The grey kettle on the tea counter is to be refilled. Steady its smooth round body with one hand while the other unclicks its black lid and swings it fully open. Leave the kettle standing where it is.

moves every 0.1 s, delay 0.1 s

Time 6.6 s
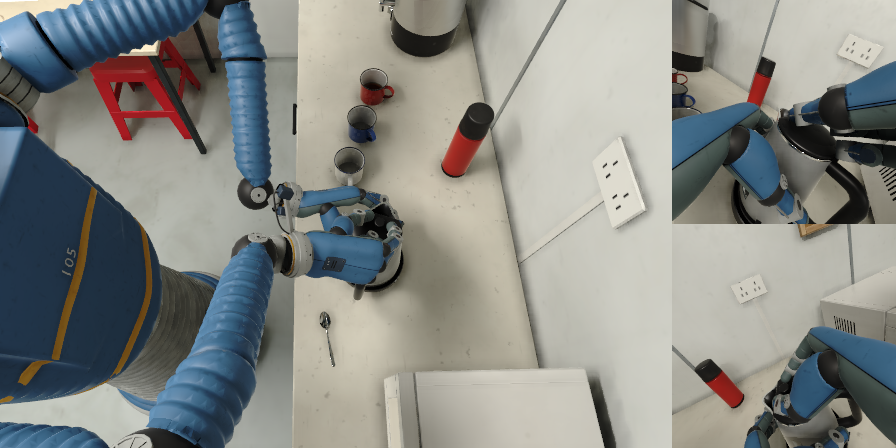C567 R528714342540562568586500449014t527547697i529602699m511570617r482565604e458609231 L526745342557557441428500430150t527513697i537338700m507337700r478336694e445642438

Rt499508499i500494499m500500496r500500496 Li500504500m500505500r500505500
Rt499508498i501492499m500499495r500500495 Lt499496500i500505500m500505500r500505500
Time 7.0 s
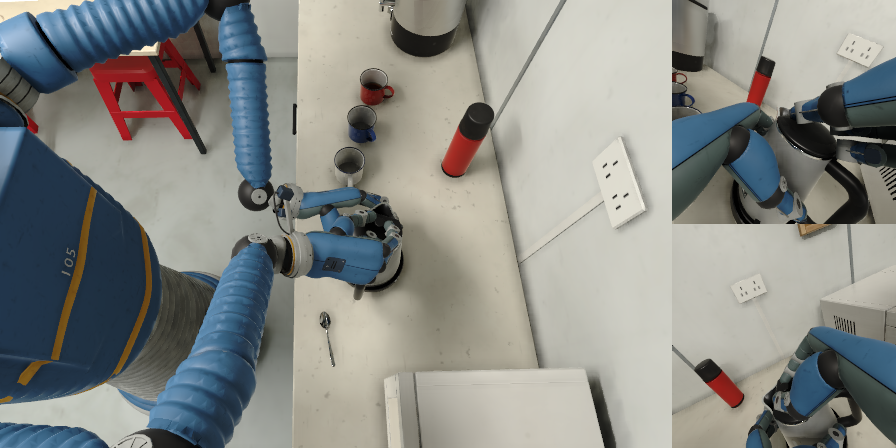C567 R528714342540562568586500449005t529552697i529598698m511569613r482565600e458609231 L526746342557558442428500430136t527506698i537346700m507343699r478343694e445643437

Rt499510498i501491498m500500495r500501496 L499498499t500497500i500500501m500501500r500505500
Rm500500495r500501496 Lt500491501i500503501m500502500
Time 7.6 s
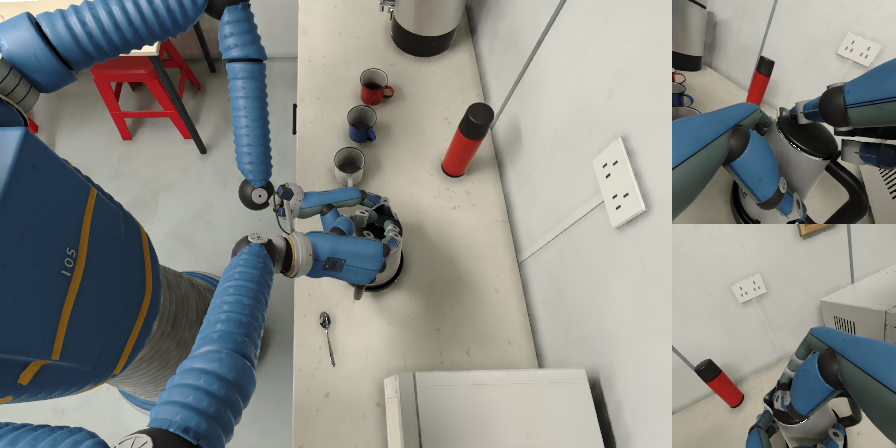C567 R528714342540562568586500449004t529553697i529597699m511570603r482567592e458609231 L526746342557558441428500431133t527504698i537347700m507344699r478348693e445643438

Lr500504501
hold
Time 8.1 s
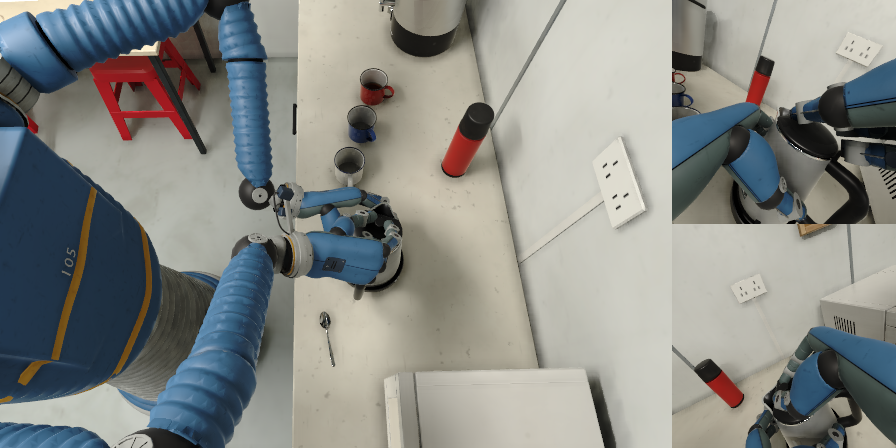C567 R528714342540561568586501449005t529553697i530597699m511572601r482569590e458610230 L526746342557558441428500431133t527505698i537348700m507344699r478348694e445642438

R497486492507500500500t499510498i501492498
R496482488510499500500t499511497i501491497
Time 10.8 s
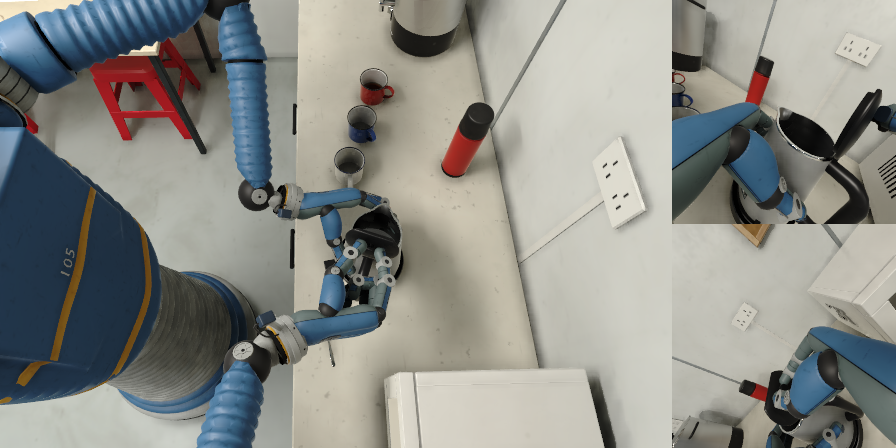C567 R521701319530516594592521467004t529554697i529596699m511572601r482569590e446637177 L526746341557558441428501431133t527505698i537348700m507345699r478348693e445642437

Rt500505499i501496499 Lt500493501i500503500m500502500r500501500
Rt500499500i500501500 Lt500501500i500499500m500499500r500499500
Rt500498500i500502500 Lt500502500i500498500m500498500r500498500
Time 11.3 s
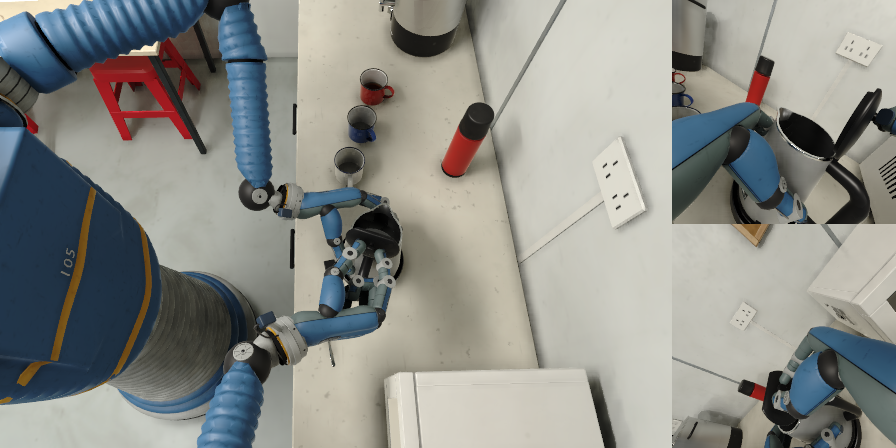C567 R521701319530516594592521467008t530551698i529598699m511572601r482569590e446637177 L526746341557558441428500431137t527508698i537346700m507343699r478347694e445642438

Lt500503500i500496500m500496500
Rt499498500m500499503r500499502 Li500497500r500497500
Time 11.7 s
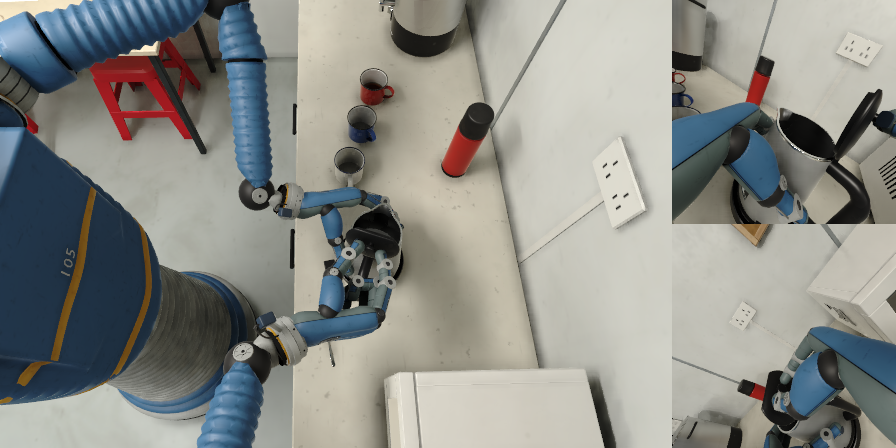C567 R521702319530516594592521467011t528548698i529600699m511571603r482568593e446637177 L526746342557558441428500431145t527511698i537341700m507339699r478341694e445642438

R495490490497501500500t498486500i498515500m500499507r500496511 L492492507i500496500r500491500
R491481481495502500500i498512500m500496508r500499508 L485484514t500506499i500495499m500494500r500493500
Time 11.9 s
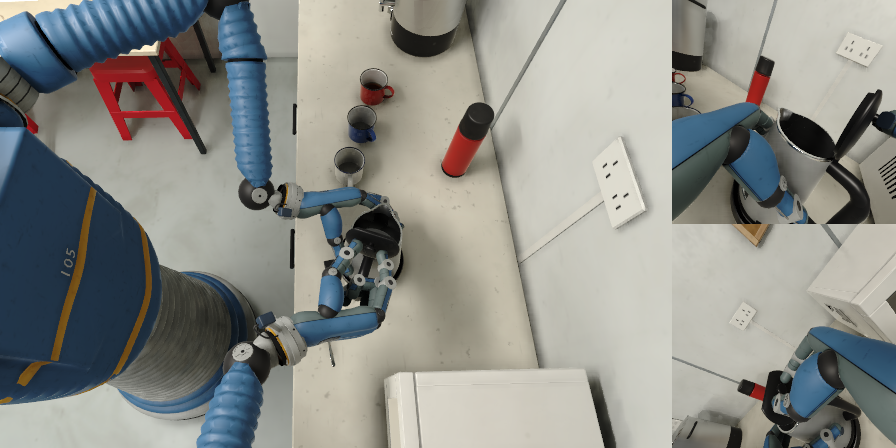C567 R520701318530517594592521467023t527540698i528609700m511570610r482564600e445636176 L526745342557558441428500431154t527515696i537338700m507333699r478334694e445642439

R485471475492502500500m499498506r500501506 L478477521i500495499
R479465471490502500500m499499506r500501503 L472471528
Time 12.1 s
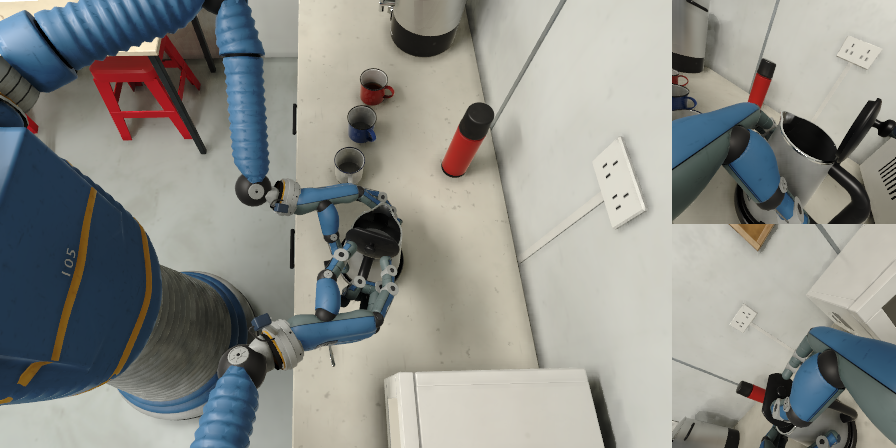C567 R519698314531520593592520465030t526535698i527614700m511568613r482565605e443631173 L523742345557558441428500431154t526518696i537335699m507332699r478332694e442640442

R475460471488502500500i500501500r500500502 L469466532e471480539
R472460473488503501500m500501503 L467463535
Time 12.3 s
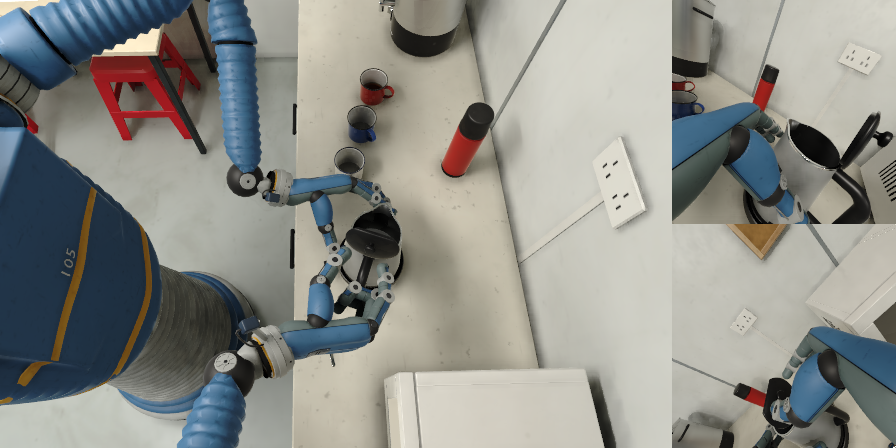C567 R516693310532524592591518463031t526535698i527615700m511568616r482565606e441626172 L519738349557558441428501431154t526518696i537333698m507332699r478332694e441638445

R470460476488503501500 L466461536
R468461478488503501500m500502502 L467459535
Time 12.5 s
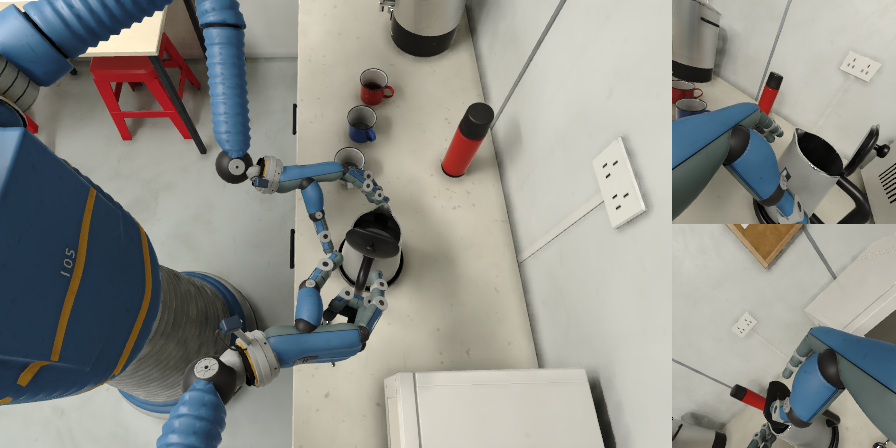C567 R510686305534532588590515459032t526534698i527616700m511568618r482565606e435612168 L512731356557558441428501431154t526518696i537333698m507332699r478332694e432632456

R466462479488502501500m500502502 L467457533
R467467481489502501500 L471459529
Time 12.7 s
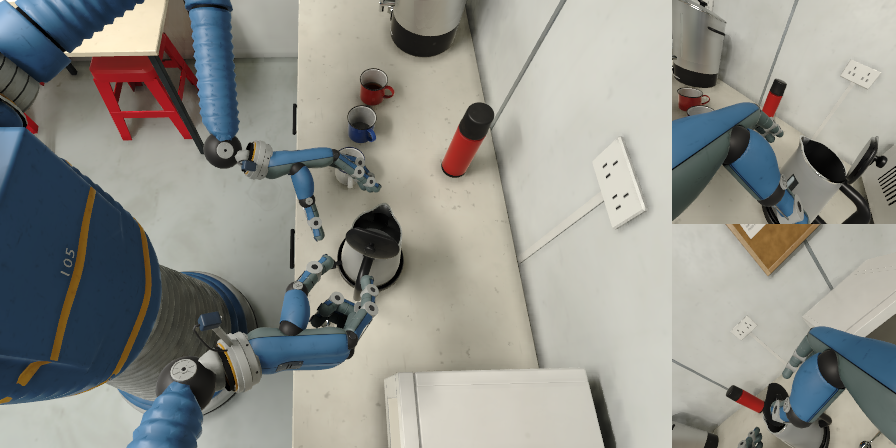C567 R505680301536537586589513457033t526534698i527616700m511569618r482565606e430603167 L507724362557558441428501431154t526518696i537333698m507332699r478332694e424628463

R470472484491501500500 L475463523
R479481490494501500500 L483474515
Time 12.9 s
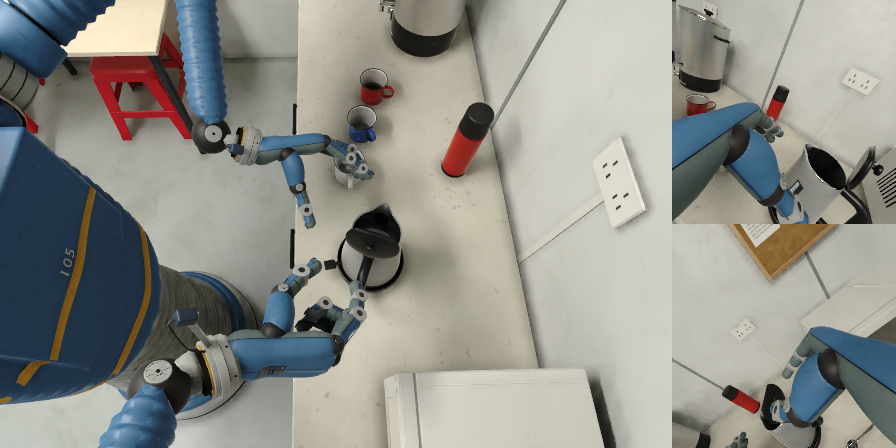C567 R500676298536542583589511455033t526534698i527616700m511570619r482565606e425595166 L503718366557558441428500431154t526518696i537333698m507332699r478332694e417624468

R489489494 L491485508
hold
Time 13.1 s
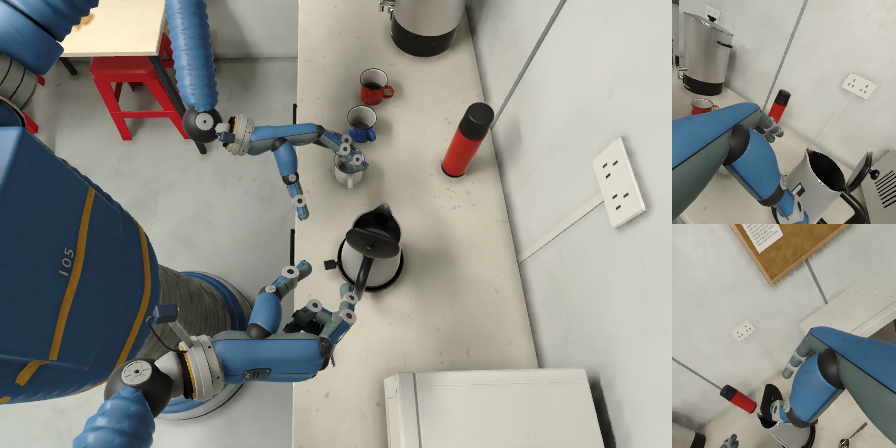C567 R498674297537544582589510455033t526534698i527616700m511570619r482565606e423593166 L501715368557558441428500431154t526518696i537333698m507332699r478331694e414623470

R499498499
hold
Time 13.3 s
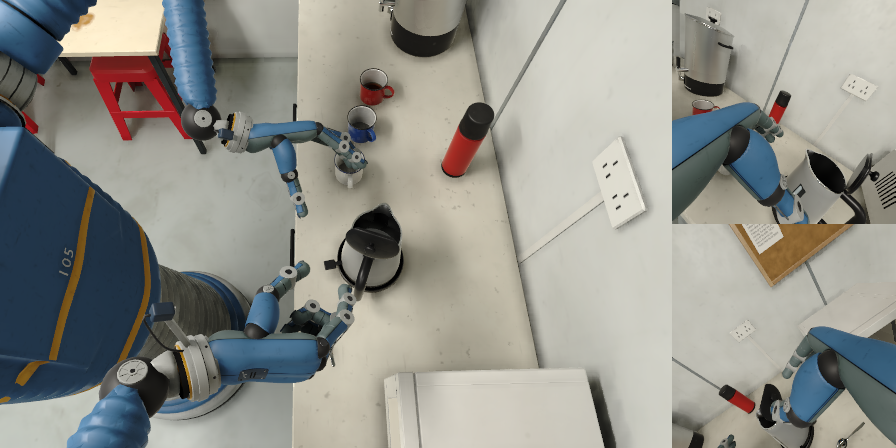C567 R498674297537545581588510454033t526534698i527616700m511570619r482565606e422591166 L501715368556558441428500431154t526518696i537333698m507332699r478331694e413623471

hold
hold
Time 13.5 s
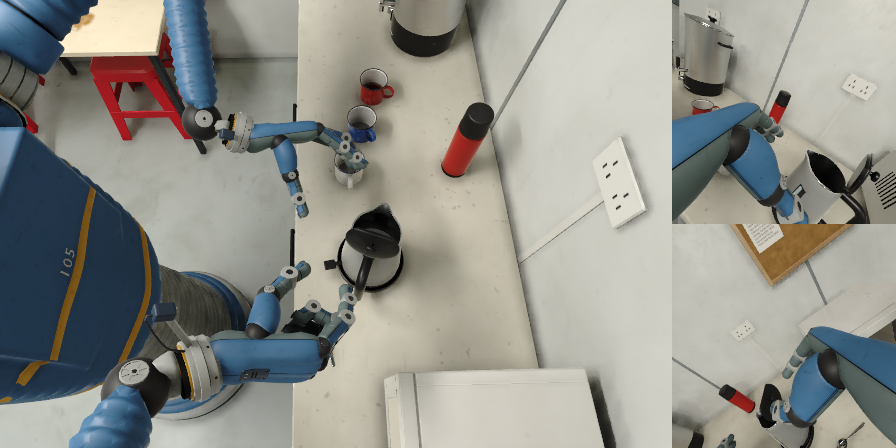C567 R498673297537545582589510455033t526534698i527616700m511570619r482565606e422591166 L501715368556558441428500431154t526518696i537333698m507332699r478331694e412623471

hold
R498498500 L499498500
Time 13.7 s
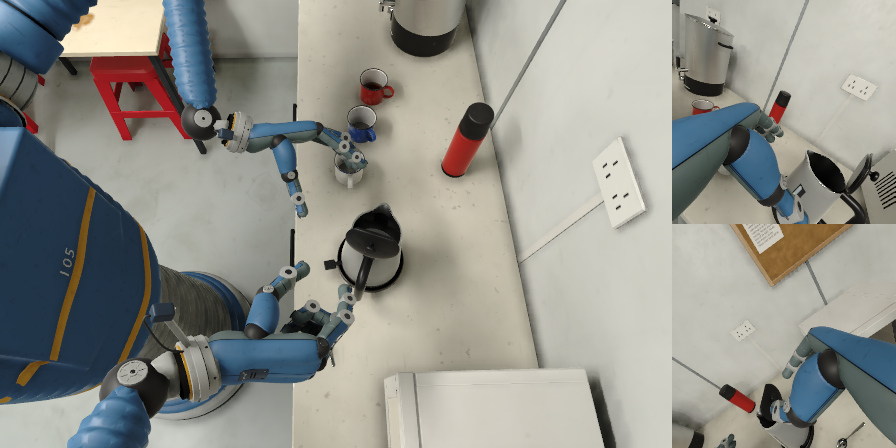C567 R497673297537545582589510455033t526534698i527616700m511570619r482565606e422591166 L500715368557558441428500431154t526518696i537333698m507332699r478331694e412623471

hold
L499498500
hold
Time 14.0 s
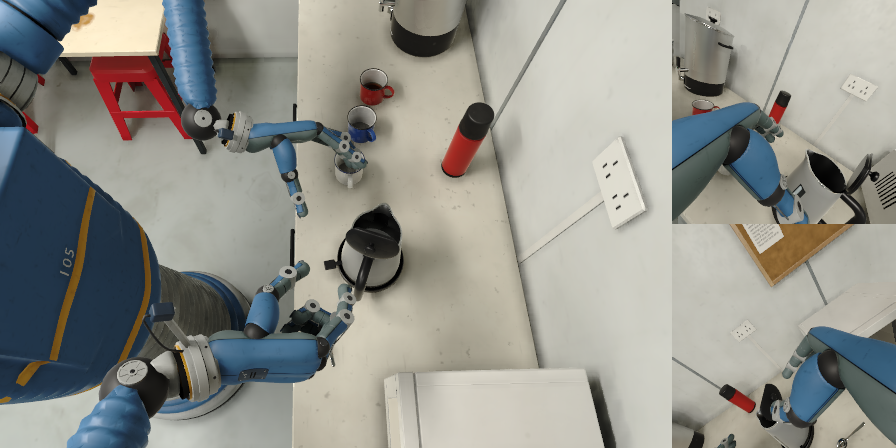C567 R497673297537545582589510455033t526534698i527616700m511570619r482565606e422591166 L501715368557558441428500431154t526518696i537333698m507332699r478331694e412623471

hold
hold
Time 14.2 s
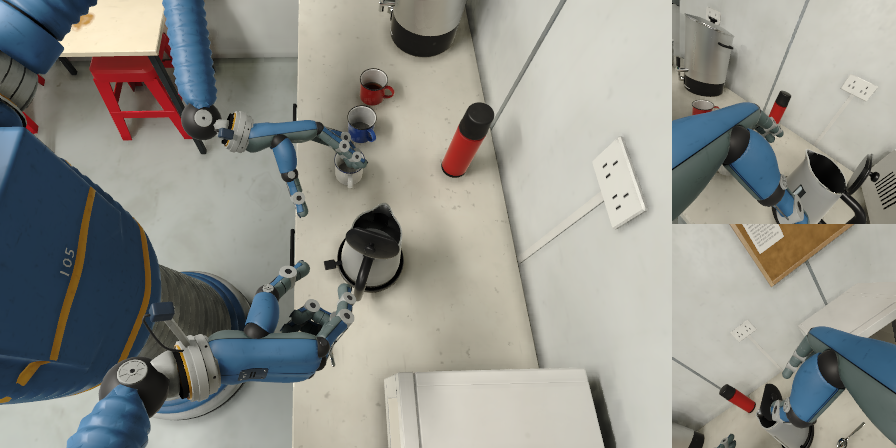C567 R497673297537545582589510455033t526534698i527616700m511570619r482565606e422591166 L501715368557558441428500431154t526518696i537333698m507332699r478331694e412623471

hold
hold
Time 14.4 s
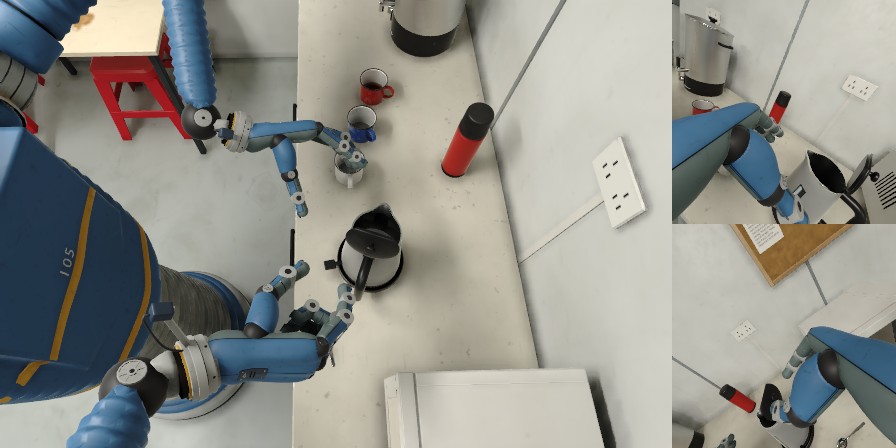C567 R497673297537545582589510455033t526534698i527616700m511570619r482565606e422591166 L501715368557558441428500431154t526518696i537333698m507332699r478331694e412623471

hold
hold
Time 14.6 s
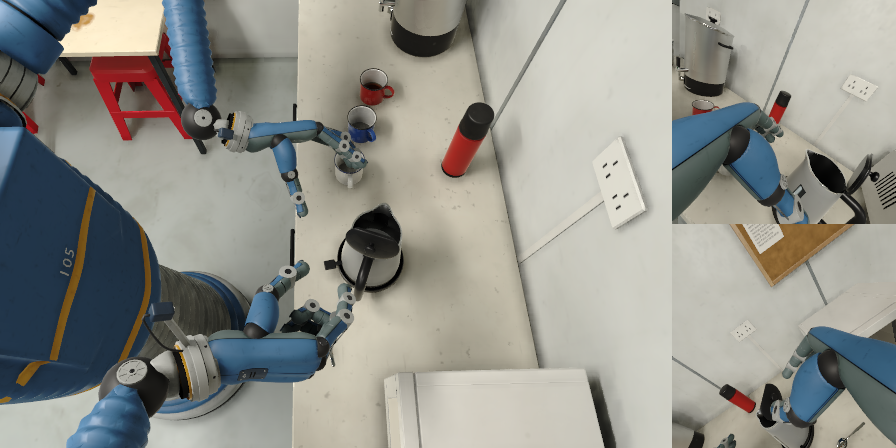C567 R497673297537545582589510455033t526534698i527616700m511570619r482565606e422591166 L501715368557558441428500431154t526518696i537333698m507332699r478331694e412623471

done
